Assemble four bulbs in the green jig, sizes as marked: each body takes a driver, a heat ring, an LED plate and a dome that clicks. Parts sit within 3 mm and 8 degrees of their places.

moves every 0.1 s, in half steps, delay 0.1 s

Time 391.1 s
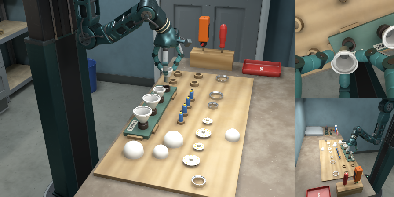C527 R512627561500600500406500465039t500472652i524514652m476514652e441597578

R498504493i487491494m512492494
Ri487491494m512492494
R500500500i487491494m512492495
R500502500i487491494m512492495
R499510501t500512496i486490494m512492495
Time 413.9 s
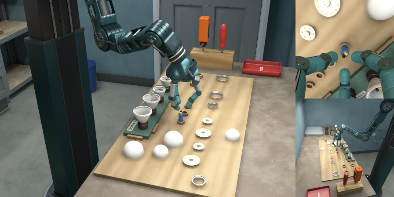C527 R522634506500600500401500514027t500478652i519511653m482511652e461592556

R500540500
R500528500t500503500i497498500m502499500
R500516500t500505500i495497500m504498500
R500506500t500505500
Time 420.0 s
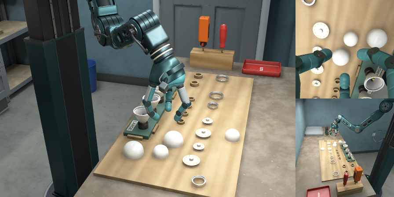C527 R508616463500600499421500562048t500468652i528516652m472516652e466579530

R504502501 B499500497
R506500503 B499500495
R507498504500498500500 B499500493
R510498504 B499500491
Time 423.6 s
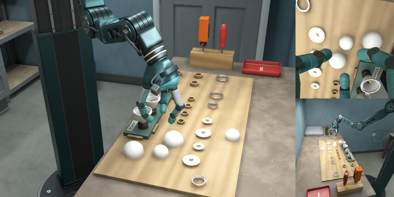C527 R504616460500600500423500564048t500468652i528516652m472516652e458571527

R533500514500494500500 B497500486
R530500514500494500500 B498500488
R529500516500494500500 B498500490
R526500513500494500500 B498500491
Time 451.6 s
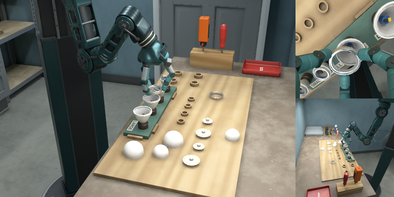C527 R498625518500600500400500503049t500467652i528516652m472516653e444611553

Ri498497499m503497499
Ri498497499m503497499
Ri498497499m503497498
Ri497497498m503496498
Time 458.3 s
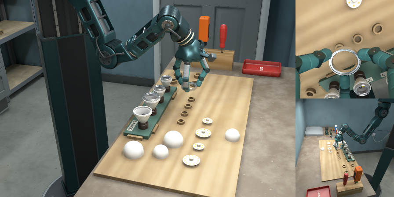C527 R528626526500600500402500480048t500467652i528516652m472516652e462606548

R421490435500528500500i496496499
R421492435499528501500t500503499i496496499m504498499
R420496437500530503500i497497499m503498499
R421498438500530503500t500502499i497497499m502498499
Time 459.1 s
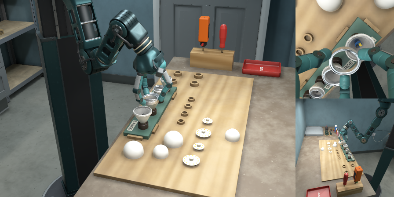C527 R495624499500600500402500521049t500467652i529516652m472516652e447609544

R482508487499506501500i493494497
R496504496i494495498m506496498
Ri495495498
Ri494495498
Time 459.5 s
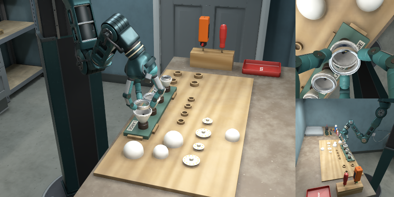C527 R490625495500600500404500527048t500467652i528516652m472516652e445609544

Ri494494498
Ri494494498
R500506500i493494498m507496498
R500518500i493494498
R499522501i494494498
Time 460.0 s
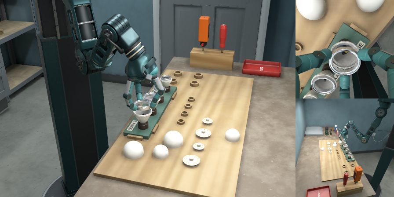C527 R490626495500600499404500527048t500467652i528516652m472516652e445609544

R500518500i494494498m506496498
R500512500t500503499i497497499m503498499
Rt500500501i499500500m500500501
Rt500499500i501500500m499501500
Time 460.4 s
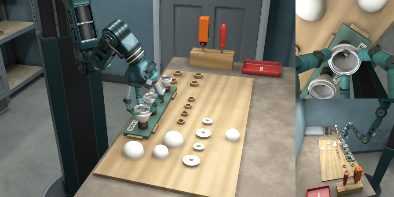C527 R490630495500600500404500527049t500467652i528516652m472516652e444610546

Rt500498500i501501500m499501500
Ri502501500m498501500
Rt500497500i503501500m498501500
Rt500497500i504502500m496502500
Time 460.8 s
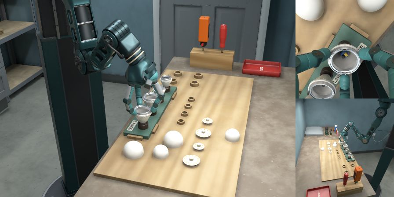C527 R490630495500600499404500527053t500465652i530517652m470517652e444610546

Rt500497500m496502500
Rt500497500
Ri502501500m498501500
hold
hold
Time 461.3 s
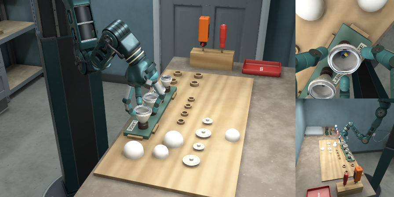C527 R490630495500600499404500527063t500460652i534520652m466520652e444610546

hold
R500486500
R500474500
R500480500
hold
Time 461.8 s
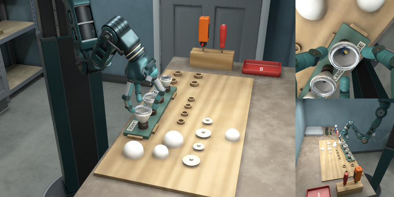C527 R490627495500600499404500527063t500460652i535520652m466520652e445609545

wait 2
Rt500498501i502501501m498501501
Rt500487504i511506503m489507503
Rt500471504i525514503m475514503
Rt500466501i530517500m469518500
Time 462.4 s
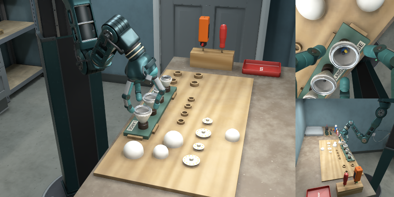C527 R490626495500600499404500527089t500447656i545526656m455526656e445609544

Rt500470497i528516497m472516497
Rt500482496
hold
hold
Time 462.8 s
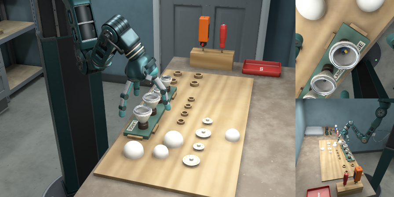C527 R490626495500600499404500527148t500417653i572541653m428541653e445609544

hold
hold
R515490484t500510500i495497500m504497500
R528482466t500513500i491495500m509495500
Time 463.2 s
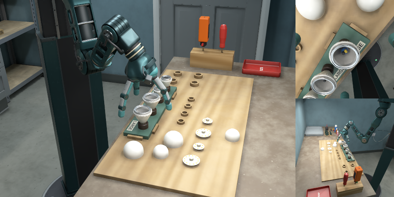C527 R490626495500600500404500527148t500416653i573542653m427542653e445609544

R540488450t500511500i490494500m509495500
R546500442t500507499i491495499m509495499
R549506439t500505500i491495500m509495500
R549508441t500504500i491495500m509495500
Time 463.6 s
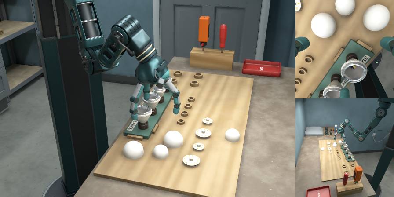C527 R501625482499600500404499527120t500431652i559534653m441534653e453604533

R549512441499502499500t500505500i490494500m510494500
R547516440t500507500i490494500m509495500
R547520440t500508500i490494500m510495500
R547524443t500508500i490494500m510494500
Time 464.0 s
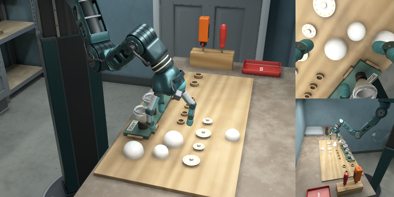C527 R511628470499600500404499528098t500439653i547527653m452528653e460597524

R546530444t500508500i490494498m510494500
R545534446t500508500i490494493m510494495
R540542450t500508500i490494489m510494490
R535550456t500509500i489494486m510494485
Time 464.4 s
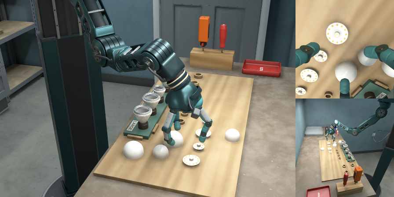C527 R520634459499600500404499528074t500447653i536521648m463521650e465591518

R523552469t500512494i490494490m510494488
R513546482t500512490i491495495m509495494
R505528494t500511487i492495499m509495498
R501508499t500511489i495497499m510494499
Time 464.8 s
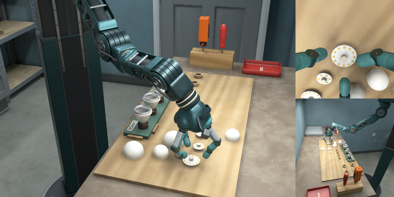C527 R524645454499600500404499528043t500464643i522513637m477514637e469584512

Rt500509493i495497499m505497499
Rt500507497i496498499m504498499
Rt500505499i497498500m502499500
Rt500505500
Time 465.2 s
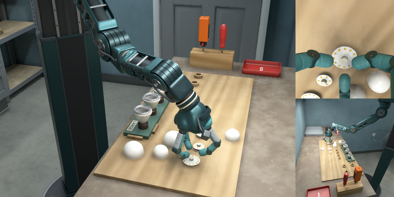C527 R524645454500600499404500528029t500473636i518510636m482510636e469584512

Rt500505500
Rt500506500
R500502500t500501499i498499499m502499499
R500514500t500501500i499500500m501500500
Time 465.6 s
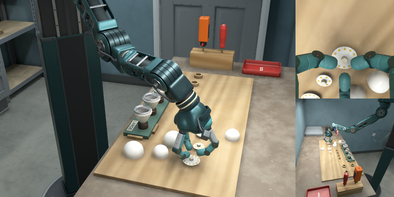C527 R524645454500600499404500528023t500479636i517510636m484509636e469585513

R501526499i499499499m501499499
R501528499t500503499i497498498m503498498
R500520500t500501500i499500500m501500500
Rt500501501i501501501m499501501
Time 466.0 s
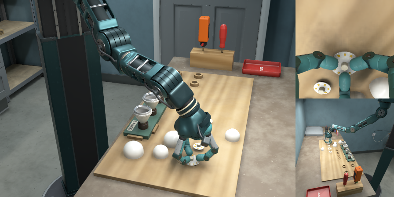C527 R524650453500600500404500528018t500481636i514508635m486508635e470584512

R500502500
R500500500
Rt500503500i498499500m502499500
Rt500505500i496498500m504498500
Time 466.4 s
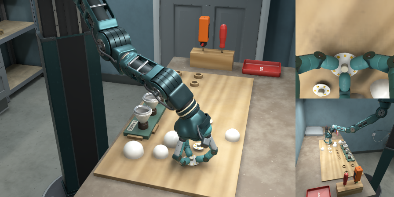C527 R524650453500600499404500528021t500481637i516509636m484509636e470584512

Rt500505500
Rt500505500i496498500m504498500
Rt500504500i496498500m504498500
Rt500504500i496498500m502499500
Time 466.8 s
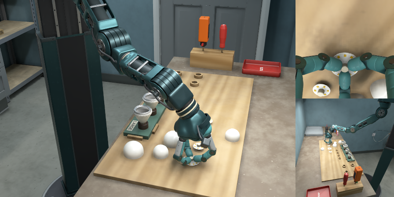C527 R524650453500600499404500528010t500487637i512507636m488507636e470584512

Rt500500499i499500499m501499499
Rt500501498i498499497m503498497
hold
Ri498499499
Rm502499499
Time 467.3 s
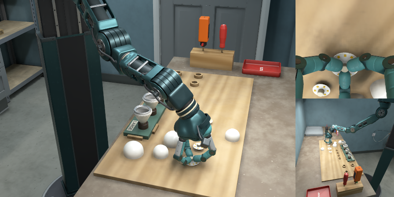C527 R524651453500600499404500528009t500487636i511506636m489506636e470584512

hold
R503500500
hold
hold
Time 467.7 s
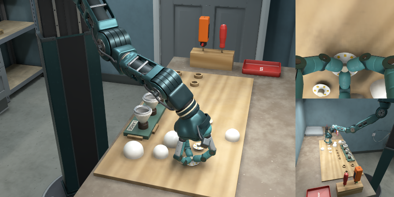C527 R524651453500600499404500528009t500487636i511506636m489506636e470584512

hold
R500498500
R499492501
R496472504
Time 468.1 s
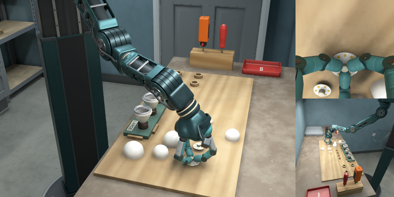C527 R525650453500600499404500528009t500487636i511506636m489506636e470584512

R492450509
R478436526
R462432547
R450440563
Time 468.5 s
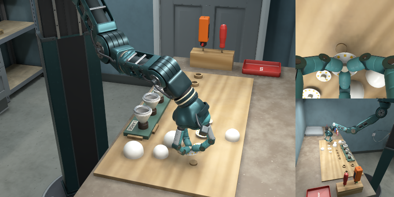C527 R521639458500600499404500528009t500487636i511506636m489506636e465591518

R443452570
R438466576
R437474578
R435482579
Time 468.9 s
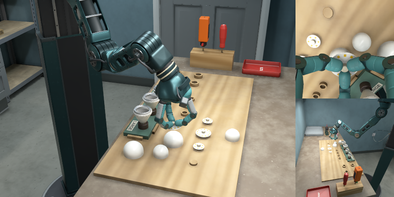C527 R509629473500600498404501528009t500487636i511506636m489506636e457601529

R435486579
R439492575
R446500564
R458508551
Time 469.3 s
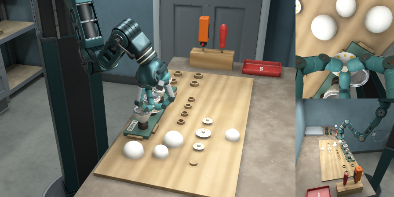C527 R496626489500600498404501528009t500487636i511506636m489506636e448608541

R472510534
R487508518t500501500i498498498
hold
hold
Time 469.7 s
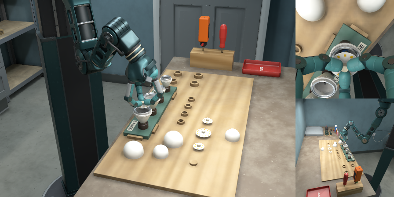C527 R490628495500600499404500528009t500487636i511506636m489506636e445610545

hold
R499512499
R497522500
R497522500
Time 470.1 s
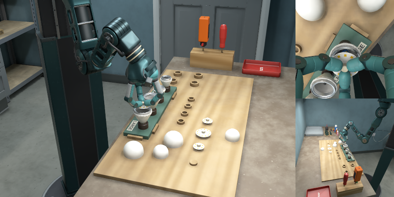C527 R490629495500600499404500528009t500487637i511506636m489506636e444610546

R500514500i499499499m501499499
Rt500501500
R500502500t500499500i501500500m499500500
Rt500498500i501501500m499501500
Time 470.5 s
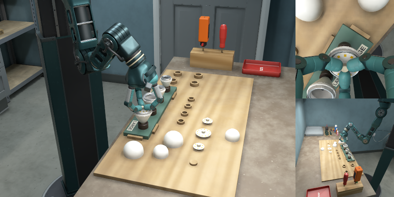C527 R490632495500600500404500528009t500487637i511506636m489506636e443610547

Rt500497500i502501500m498501500
Rt500497500i502501500m497502500
Rt500495500i503502500m496502500
Rt500495500
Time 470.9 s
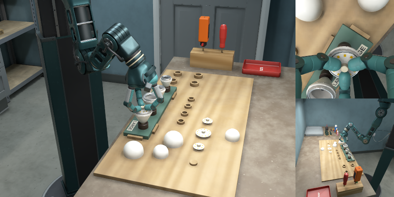C527 R490632495500600499404500528016t500484636i514508636m486508636e443610547

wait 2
Rt500499501
Rt500500501
Rt500501500
Rt500501500
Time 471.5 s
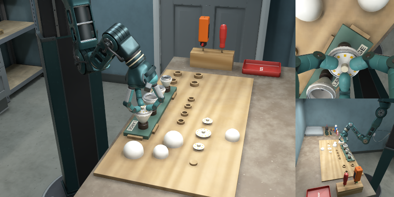C527 R490632495500600499404500528021t500480636i515509636m484509636e443610547

hold
R500498500
R501484499
R507472498500498500500
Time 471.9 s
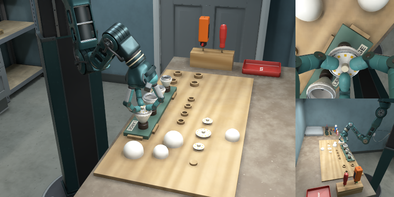C527 R490632495500600500404500528020t500481636i515509636m484509636e443610547

R530474495500494500500i501500500
R555484491500490500500
R579496488501486501500
R593506485500484500500
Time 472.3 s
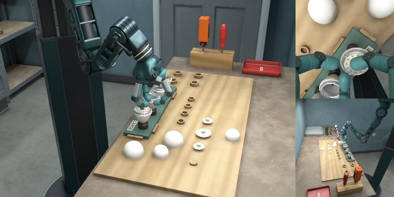C527 R498627494500600499403500523020t500481636i516509636m484509636e448608542

R598514482500484500500
R598520482501484499500
R597528483500486497500
R593534485497488497500
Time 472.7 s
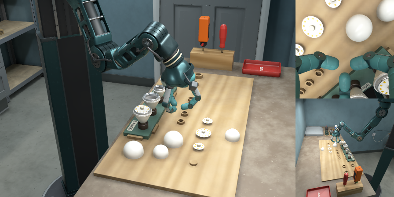C527 R519631491499600501401499511020t500481636i516509636m484509636e460603535

R583544487499490499500
R567550489500492497500
R544550491
R521542495
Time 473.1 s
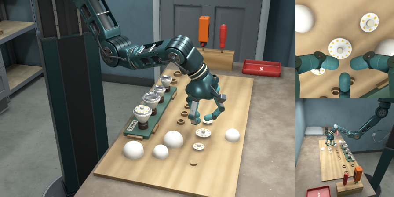C527 R536640488499600500400499504020t500481636i516509636m484509636e470597531

R507526498
R500510500499500499500
hold
hold
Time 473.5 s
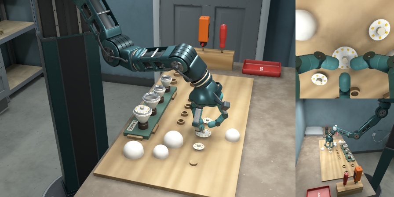C527 R538645488500600500400500504020t500481636i516509636m484509636e471596531

R500514497
R499526499
R499526499
R500518500
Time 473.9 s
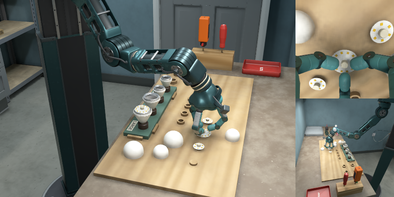C527 R538649487500600500400500504020t500481636i516509636m484509636e470596531

R500508500
hold
hold
R500500500t500503500i498499500m502499500
Rt500505500i496498500m504498500
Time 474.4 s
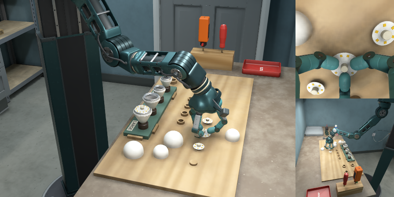C527 R538650487500600500400500504020t500481636i516509636m484509636e470596531

Rt500505500
Rt500504500i496498500m504498500
Rt500504500i496498500m504498500
Rt500504500i496498500m504498500
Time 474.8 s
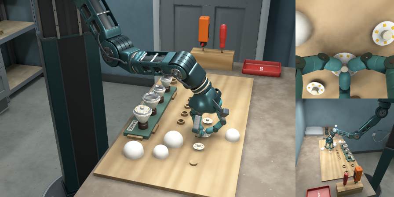C527 R538650487500600500400500504011t500486636i512507636m488507636e470596531

Rt500500499i499500500m501500500
Rt500501498i498499498m503499498
hold
hold
